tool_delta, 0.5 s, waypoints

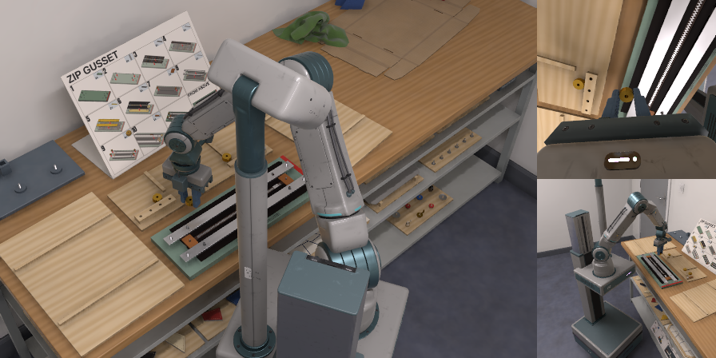R -188 1304 1183, 0 100 2, 90 1 -44, 24. Base. Camera 1379, 0 72 69, 100 0 0

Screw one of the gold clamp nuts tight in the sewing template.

R397551499500499385493 B500500500
